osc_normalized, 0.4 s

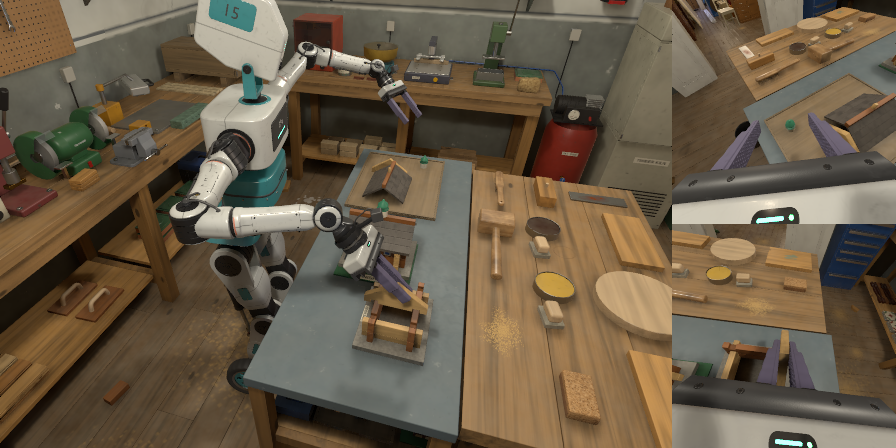R 558 -556 185, 70 -12 -70, -17 -98 0, 15. L 594 470 206, 64 -44 -62, -57 -82 0, 89. Base. Camera 481 -1260 881, -10 80 -59, 99 12 1

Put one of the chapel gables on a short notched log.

[-0.001, -0.013, -0.226, 0.000, 0.000, 0.000, 1.00, 0.000, 0.000, 0.000, 0.000, 0.000, 0.000, -0.39, 0.000, 0.000, 0.000]
